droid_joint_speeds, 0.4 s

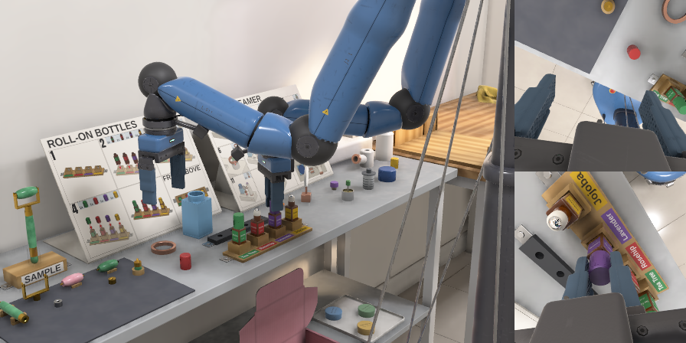R joints -33 7 90 0 -97 166, 419 5 88, 0 0 -100, -73 68 0, 23. L joints 12 18 97 0 -115 -12, 522 309 207, 0 0 -100, 0 -100 0, 94. Torso joints 818. Base. Camera -252 1427 681, 43 -85 -31, -90 -45 -1

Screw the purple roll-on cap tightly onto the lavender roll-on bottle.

[0.00, 0.00, 0.00, 0.00, 0.00, 0.07, 0.65, 0.00, 0.00, 0.00, 0.00, 0.00, 0.00, 0.00, 0.000, 0.000, 0.000, 0.000]
